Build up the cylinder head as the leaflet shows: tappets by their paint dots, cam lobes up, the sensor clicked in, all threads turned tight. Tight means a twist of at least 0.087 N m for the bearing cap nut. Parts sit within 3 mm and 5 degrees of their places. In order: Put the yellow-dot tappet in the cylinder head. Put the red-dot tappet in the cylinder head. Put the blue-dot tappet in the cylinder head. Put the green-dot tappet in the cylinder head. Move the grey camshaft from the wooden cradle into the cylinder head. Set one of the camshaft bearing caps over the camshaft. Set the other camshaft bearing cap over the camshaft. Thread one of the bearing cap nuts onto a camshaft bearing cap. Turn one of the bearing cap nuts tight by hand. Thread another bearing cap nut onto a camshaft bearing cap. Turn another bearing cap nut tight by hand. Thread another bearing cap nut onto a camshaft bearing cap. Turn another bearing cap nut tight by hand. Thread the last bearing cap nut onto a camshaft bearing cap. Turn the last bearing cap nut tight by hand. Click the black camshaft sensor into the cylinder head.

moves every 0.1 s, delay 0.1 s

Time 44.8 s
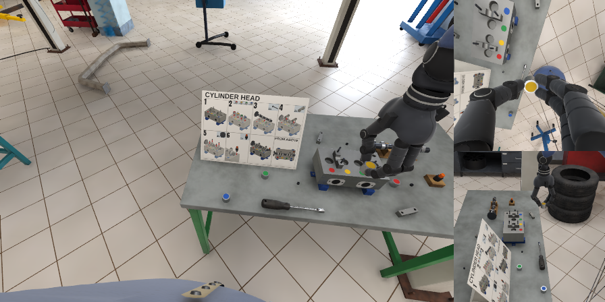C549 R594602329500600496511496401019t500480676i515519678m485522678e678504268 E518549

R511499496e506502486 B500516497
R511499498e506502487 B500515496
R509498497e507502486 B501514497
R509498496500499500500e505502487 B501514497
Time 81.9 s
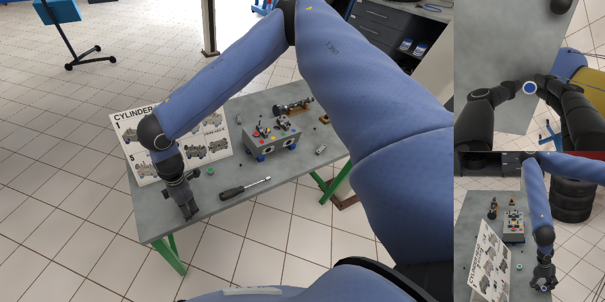C549 R463671330503600496562495422022t500475677i515516679m485524678e542538385 E488549

Rt500506498i500497498m500495499
Rm500495499
Rt500506498i500496498m500494498
Rt500507498i500496498m500493498
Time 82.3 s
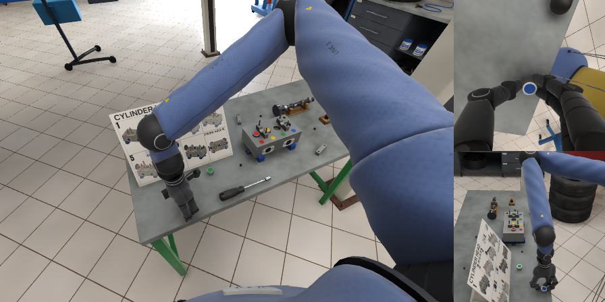C549 R463671330503600496562495422019t500477676i515513678m485523678e542538385 E488549

hold
Rt500508498i500496499m500492498
hold
R499498499i500496499
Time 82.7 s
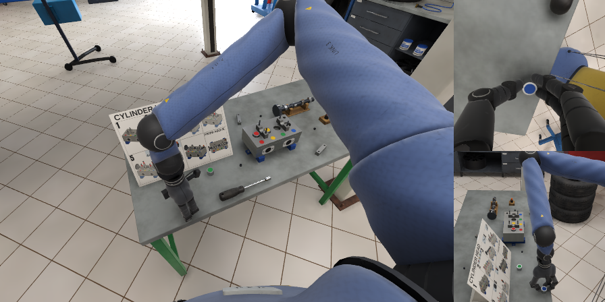C549 R463671330503600496562495422017t500478676i515512677m485523678e542538385 E488549

R500492500t500509497i500495498m500491497
R503484502m500490497
R515475512e529478500
R528470524e546472498
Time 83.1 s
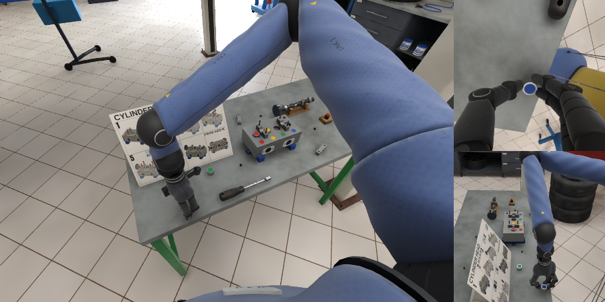C549 R465667331503600496562495422017t500478676i515511677m485523678e544535384 E488549

R539469534t500510496m500489496e562471496
R546471540t500511496i500494498e570476493
R547472542m500488496e571477489
R547472542
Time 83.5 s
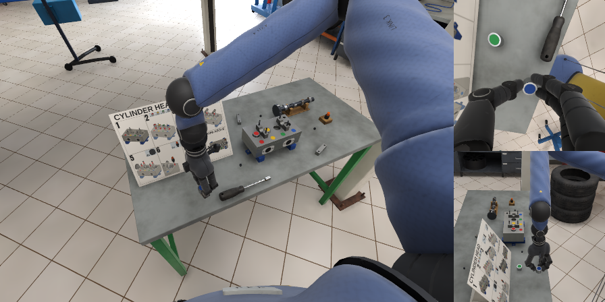C549 R482654347502600496562496422016t500478676i515511677m485523678e567523383 E488549

R547472541i500496499
R547472540e562483480
R547472541e558482477
R547472541e553486476
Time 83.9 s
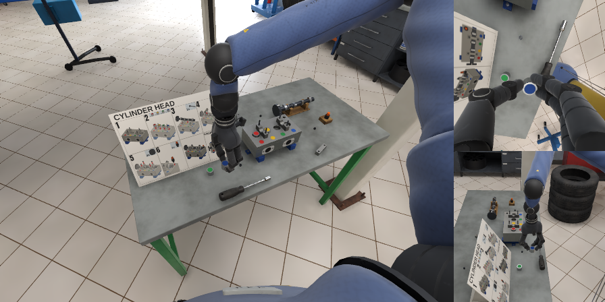C549 R503643365502600496562496422016t500478676i515510677m485522678e596515375 E488549

R547473541e550490476
R548474543e546491476
R548477543501500499500e540494477
R549480543e536496478
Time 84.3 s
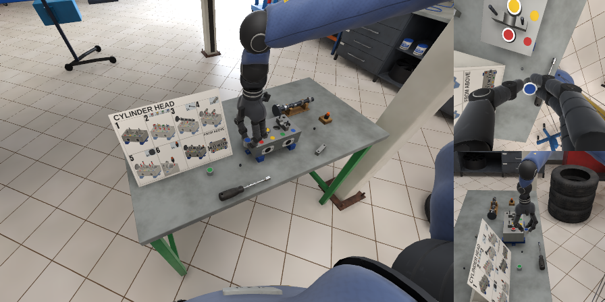C549 R523632384502600496562496422016t500478676i515510677m485522678e618509365 E488549

R550484543e531499480
R551488545e526501483
R551495545e522505487
R551501545e517508491
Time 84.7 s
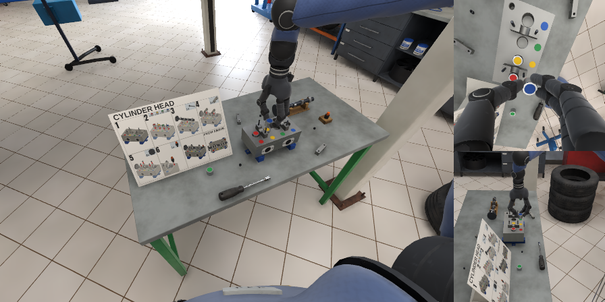C549 R545626403502600496562496422016t500478676i515510677m485522678e632508356 E488549

R549509542e513511495
R546515539e508513499
R533523528e503515503
R519531517e500517506
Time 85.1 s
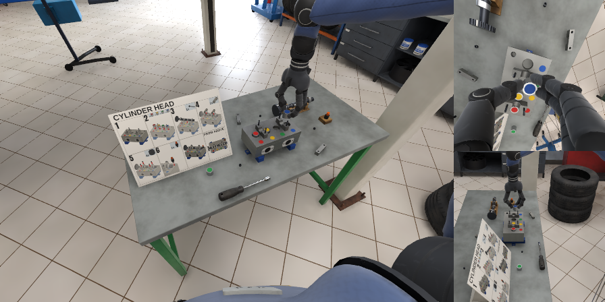C549 R566631421502600495562495422016t500478676i515510677m485522678e638512352 E488549

R506528507
R501521501
R498511498
hold
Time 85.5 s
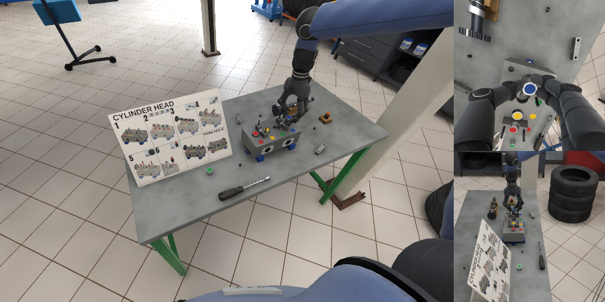C549 R569642424502600496562495422016t500478676i515510677m485522678e638517354 E488549

Ri500497499m500487496
hold
hold
R499500500
R499501501
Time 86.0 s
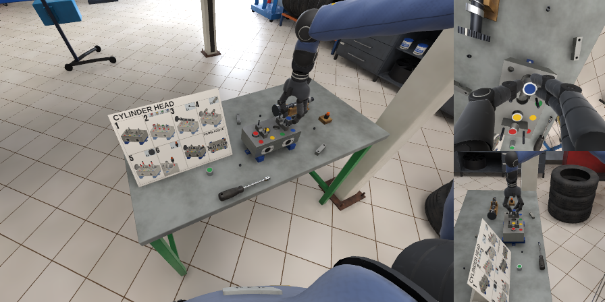C549 R569643424503600496562496422016t500478676i515511677m485522678e638518354 E488549

R499502501499500500500
R499503500
R499503500499500499500
R500503499
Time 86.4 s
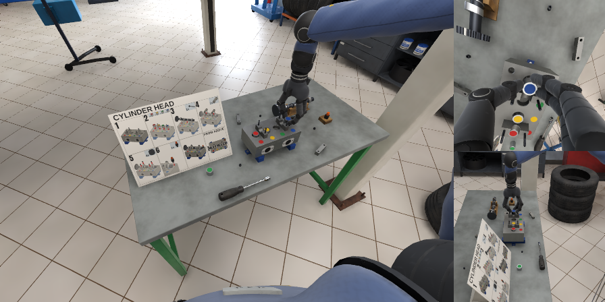C549 R569644425502600495562495422016t500478676i515511677m485522678e637519355 E488549

R499502499
R500503498
R499502499
hold
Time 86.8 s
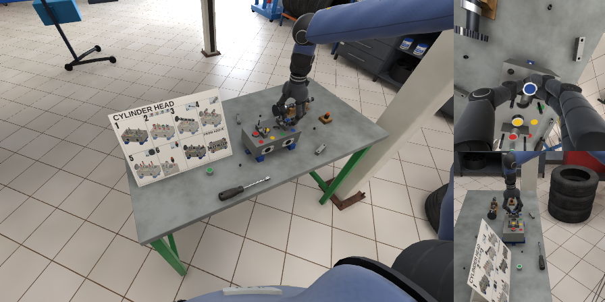C549 R569646425503600495562494422016t500478676i515511677m485522678e636520356 E488549

Ri500498500m500487495
hold
hold
Rt500507497i500498499m500491497
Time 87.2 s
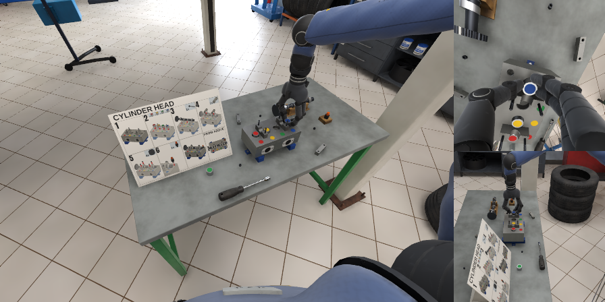C549 R569647425503600495562494422016t500478676i515511678m485523678e636520357 E488549

Rt500502500i500499500m500498500
Rt500499500i500501500m500501500
Rt500498500i500503500m500502500
Rt500497500i500504500m500503500
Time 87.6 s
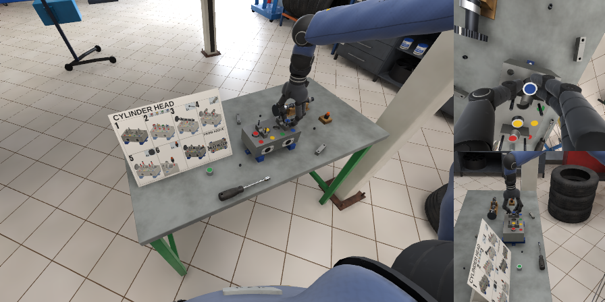C549 R569647425503600495562494422018t500477677i515511678m485524679e636520357 E488549

Rt500495500i500508500m500505500
Rt500493500i500516500m500506500
Rt500495500m500503500
hold
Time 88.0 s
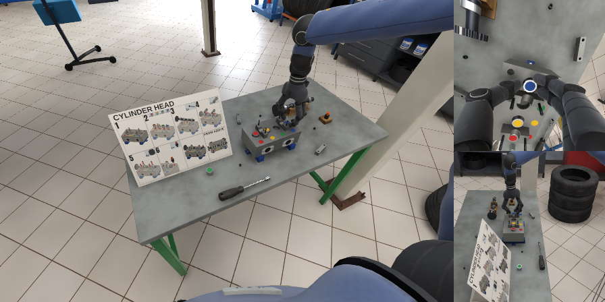C549 R569647425503600495562494422029t500472677i515519678m485528678e636520357 E488549

hold
hold
hold
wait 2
R500491498t500499500i500501500
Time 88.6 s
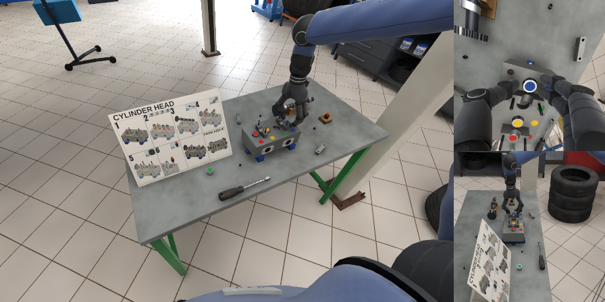C549 R569647425503600495562494422037t500470677i515529678m485530678e636520357 E488549

R499482498
R494470496
R486463492500499500500e497484497
R472467483500497500500e492483500
